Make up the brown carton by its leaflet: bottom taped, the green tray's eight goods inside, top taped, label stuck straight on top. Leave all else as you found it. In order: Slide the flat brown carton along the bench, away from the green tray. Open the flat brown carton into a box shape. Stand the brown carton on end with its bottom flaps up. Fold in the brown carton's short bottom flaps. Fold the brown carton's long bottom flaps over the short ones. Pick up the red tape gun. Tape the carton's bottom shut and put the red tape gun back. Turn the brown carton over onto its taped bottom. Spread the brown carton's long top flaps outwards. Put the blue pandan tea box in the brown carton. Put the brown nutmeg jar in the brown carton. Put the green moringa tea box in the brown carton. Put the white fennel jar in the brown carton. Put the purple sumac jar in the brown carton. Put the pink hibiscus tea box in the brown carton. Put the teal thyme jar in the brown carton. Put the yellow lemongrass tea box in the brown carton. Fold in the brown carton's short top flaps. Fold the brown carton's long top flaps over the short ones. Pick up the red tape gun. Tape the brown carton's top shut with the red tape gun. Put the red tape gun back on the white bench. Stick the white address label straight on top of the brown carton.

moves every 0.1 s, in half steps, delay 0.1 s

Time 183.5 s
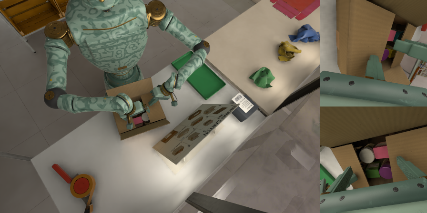C567 R481725333523596512409526468110e394678334 L494728350442579478426438473000e566694422

R504520502496498528500
R500516502496498526500
R500512502497498520500
R498510502497500514500
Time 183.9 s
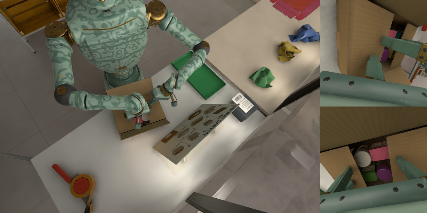C567 R482729333502600509406505466110e407673335 L494728350442579478426438473000e566694422

R498506502500500506500
hold
hold
L508488502
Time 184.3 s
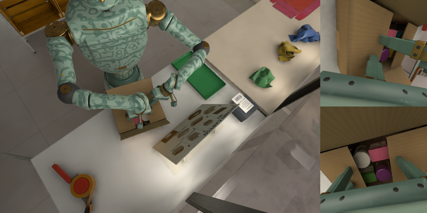C567 R482730333497600508406500466110e411671336 L494729350442579479426438473000e566695421

L516470507
L514444507500500496500
L510428507503500490510
L510438507505500480508
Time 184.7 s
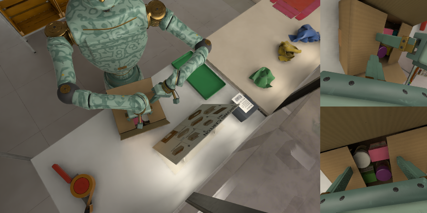C567 R482730333497600508406500466110e411671336 L497718351445581479424441472000e568688421

L510456509508500470511
L510470509508500466500
L510476509508498464504
L512478509508498464500
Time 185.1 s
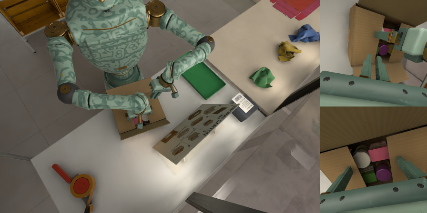C567 R482730333497600508406500466110e411671336 L499711353466593484412463469015e567676413

L507476512508498466500
L493478522508500468500
L478480535508500472495
L455486551505500482500
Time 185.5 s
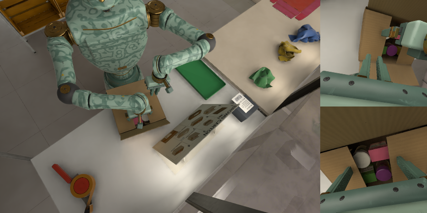C567 R482730333497600508406500466110e411671336 L499706357487599489407484467015e563667407

L434492566502500492494
L426496572
L422496572500500502495
L418502565
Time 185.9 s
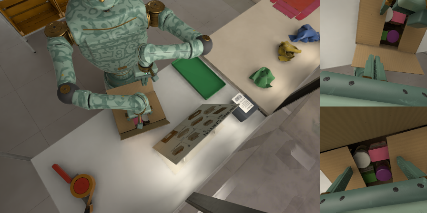C567 R482730333497600508406500466110e411671336 L485705371494599490406490467000e557664400

L414510559
L419528545
L434544528
L466542500
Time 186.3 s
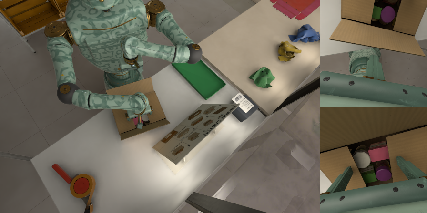C567 R482730333498600508406500466110e411671336 L466710382493599490406490467000e542668387

L496528474
L512510459498500500500
L517496453494500498500
L519488451486500495500
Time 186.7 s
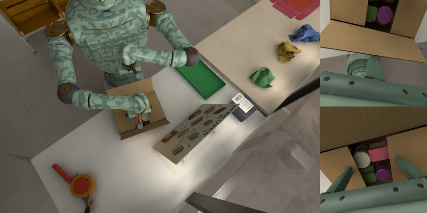C567 R482730333497600508406500466110e411671336 L467714376493599489406490467000e542670387

L519486449480500495500
L519492447476500493500
L519500445473500490500
L519512447471500490500
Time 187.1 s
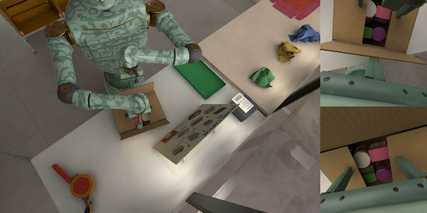C567 R482730333498600508406500466110e411671336 L471712364498597474406490469000e544665388

L517522451473500490500
L515530457473498490500
L512534463473498490500e494490496
L510534473478500493500e490482495
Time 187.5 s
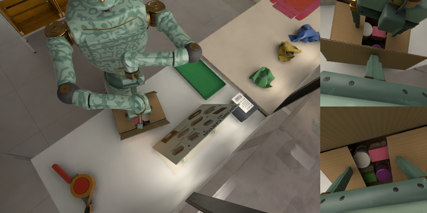C567 R482730333497600508406500466110e411671336 L475718353506588452405491470000e543663388

L505530482484502493500e488484493
L502520492e492492496
L500510498498500500500
hold
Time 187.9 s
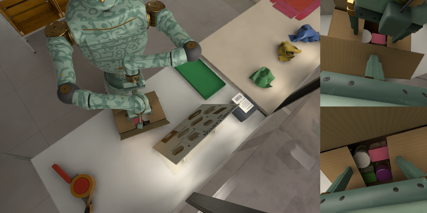C567 R482730333497600508406500466110e411671336 L476722350509583445405491471000e542660387

hold
R500486500500500500496
R500466498500500500471
R503438490498500494500
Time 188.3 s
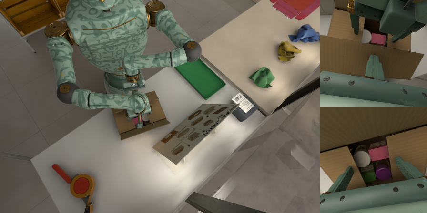C567 R482728333497600508406500466091e411670336 L476722350509583445405491471000e542660387

R507414480493500488460
R512412469487500479460
R517422455486500473469
R522446433488498467500
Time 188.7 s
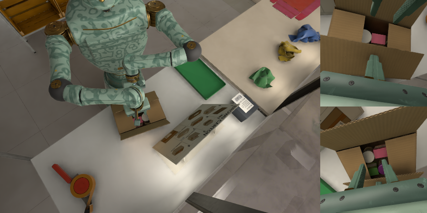C567 R484708327512599500407511465019e406661335 L476722350509583445405491471000e542660387

R527470415492496465490
R532492404496496468500
R532504402498496468491
R527526413498496472500
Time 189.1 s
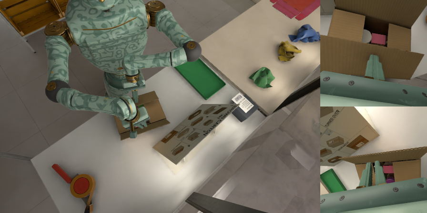C567 R490705309533594497412530462000e404663334 L476722350509583445405491471000e542660387

R518544433497498476500
R505546476
R493536518
R485516543
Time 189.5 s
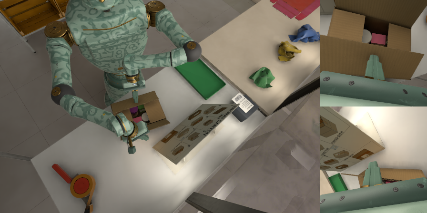C567 R493713301546589497418541461000e403673335 L476722350509583445405491471000e542660387

R481498549
R481488551502500500500e464510496
R481490555504500500500
R481494557508500502500 L500508500
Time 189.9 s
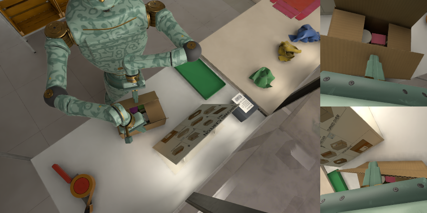C567 R489711310546589497418542461000e396674334 L476722350509583445405491471000e542661387

R481502557512498505500 L500512498e498496500
R483514555518498507500 L500520496e494494498
R483526553524500507500 L502526494502500500500e496500498
R483538547522500507500 L502528494e498506498
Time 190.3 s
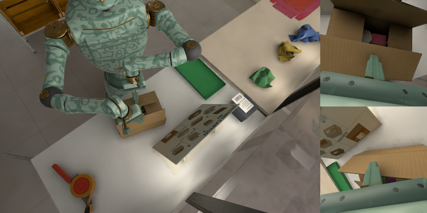C567 R485714323543590508416542466000e391677334 L477724349509583445405491472000e541659387

R484542541516500507500 L500522494e498504498
R488548535 L500514496e496502498
R490552527504500502500 L500508498
R495548520
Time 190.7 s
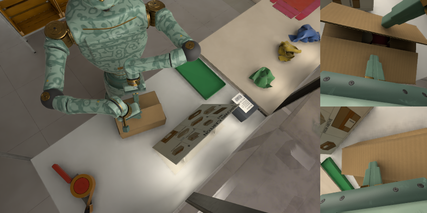C567 R482723330540591514415542469000e389683335 L477727349509583445405491471000e541659387

R497540514
R498524508502498500500
hold
hold
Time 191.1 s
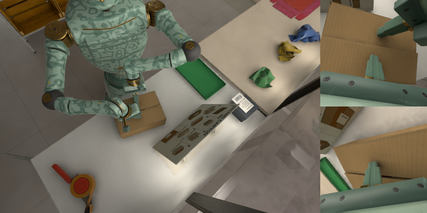C567 R481728332540590514415543469000e388686335 L477727348509583445405491471000e541659387

hold
R500488498 L502488504504500502500
R498466492 L505468510508500502500
R497434484 L513442523514500507500
R489412477 L520424529519500511510
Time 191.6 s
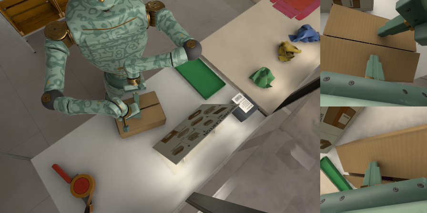C567 R481723331540590515415543469000e388681334 L478722350507585449405491471000e545656390

R471404478 L527426526523502517508
R449410483500500500510 L531438520527504524504
R429426488500500498500 L535452514526504528500
R414444491500500496520 L535462510524506529506
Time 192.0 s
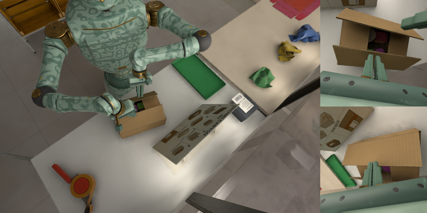C567 R473703327540590515415543469010e380671333 L484707354493593464406482470011e557654401

R402470494502500496500 L536466508522506529500
R394490496502500494521 L538466506520508527510
R392500496502498492500 L542472504511516523500
R392504492500498492509 L542480504499524520508
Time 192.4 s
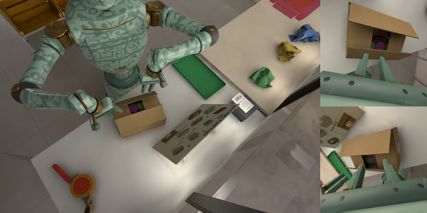C567 R451698325544588515417547470051e358671339 L492700356471594480410466472027e566658412

R403514476492498494500 L536490502487528513500
R413526455480496493500 L528498500478528505508
R426532438470494494500 L524500499476528503500
R436536430466494494500 L524500499476526503508
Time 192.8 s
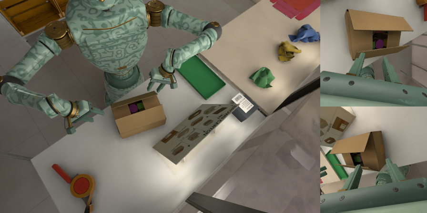C567 R433700319549587510420549465060e344672346 L499698356460589478410457492043e571661420

R442536428464494494500 L526502500474526502500
R444534427462494494500 L524502501474528500508
R444534429462494494500 L522500501474528500500
R442534428462496494500 L522500499476526503507
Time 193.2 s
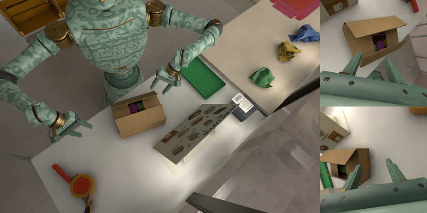C567 R419709301554583487425540447060e333675355 L505698356452582470412458523059e575666430

R444534429462496494500 L524502499476526503500
R444532429462494494500 L524502501476526503508
R444532429464494494500 L524500501474528502500
R444532429464496492500 L522500501474528502508
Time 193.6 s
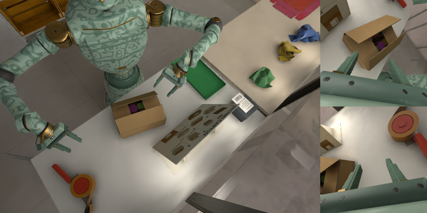C567 R406717285559574468430527434060e328678360 L510699356444575466421462548074e577669438

R444530429462496492500 L522500501476526503500
R444530429462494494500 L524500501476526503508
R446530429462494494500 L524500501474528500500
R448528433464496492500 L524502501474528500507
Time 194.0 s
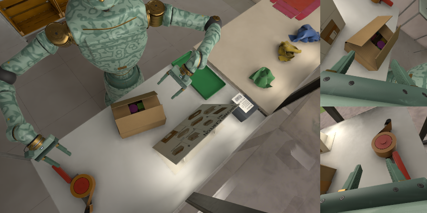C567 R396723272564562454434514427060e328681362 L515699356436568464432471567090e577671442

R459522448472496492500 L522502503476528503500
R472516466480498495500 L522500503476528503508
R487508483 L524500503474528502500
L522500505474526502505
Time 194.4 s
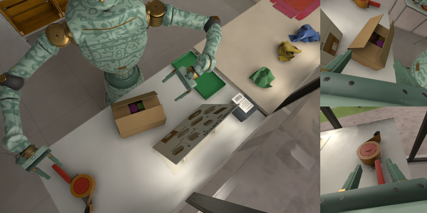C567 R386728260568548445436501423060e332689360 L520699356428560467448484584105e578674444

L520500505478524503500
L516500503482520501500
L508500500
hold
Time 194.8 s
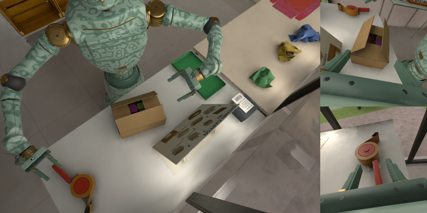C567 R386728259568547444436501423060e333690360 L525699357420553471465500594110e577676445

L500500502500500500500
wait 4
R500498500
R500496500
hold
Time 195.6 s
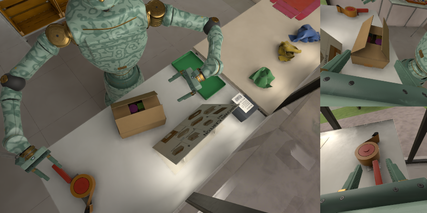C567 R386728259568547444436501423060e333690360 L525699357420553471465500594110e577676445

hold
hold
R502512500
R502528500498498500500
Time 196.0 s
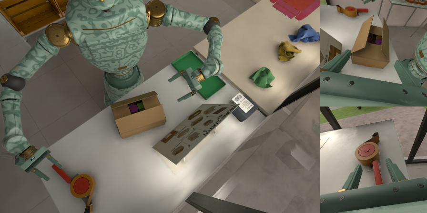C567 R386729259568547444436501423060e333691360 L525699357420553471465500594110e577676445

R504544500
R504552500500498500500
R502552500
R502548500500498500500
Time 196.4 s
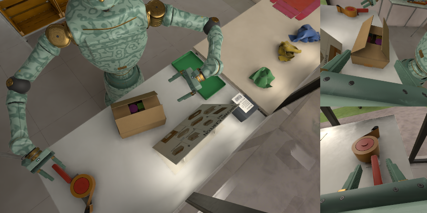C567 R387738259569547445437500422060e336695359 L525699357420553471465500594110e577676445

R500544500
R500540500500500500460
R500532500500500500460
R500520500500500502460
